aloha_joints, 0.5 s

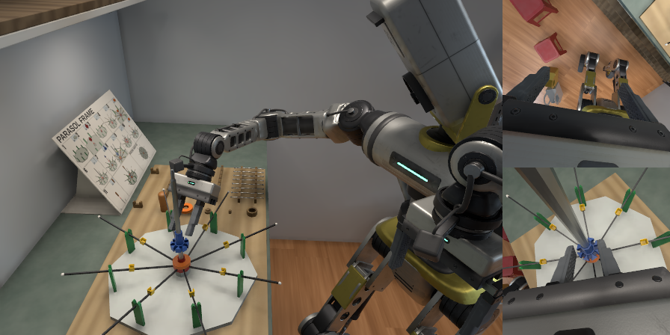R joints 44 63 -42 106 78 -59 -8, 518 -248 157, 51 44 -74, 65 -76 0, 35. L joints 119 58 -82 129 123 -104 77, 282 199 322, 0 0 -100, 0 -100 0, 110. Torso joints 367. Base. Camera 650 372 701, -38 -77 -52, -90 43 3
[2.079, 1.009, -1.434, 2.251, 2.154, -1.820, 1.338, 1.00, 0.775, 1.094, -0.733, 1.855, 1.370, -1.027, -0.144, 0.32, 0.367, 0.000, 0.000, 0.000]

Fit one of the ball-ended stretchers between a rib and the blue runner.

[2.079, 1.009, -1.433, 2.251, 2.154, -1.820, 1.338, 1.00, 0.699, 1.479, -0.658, 2.112, 1.481, -1.122, 0.223, 0.32, 0.367, 0.000, 0.000, 0.000]
